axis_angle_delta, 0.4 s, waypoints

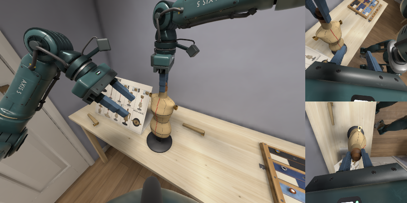R 474 -44 359, -2 -1 -100, -95 32 2, 30. L 357 72 365, -7 -70 -71, -99 12 -1, 61. Base. Camera 116 0 558, 80 -1 -60, -1 -100 0

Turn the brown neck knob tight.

right position: 0.0 0.0 -0.1; rotation: 0.01 -0.16 -0.99 3.4; gripper: 0.0
left position: 0.0 0.0 0.0; rotation: 0.46 0.17 -0.87 0.1
base: 0.0 0.0 0.0
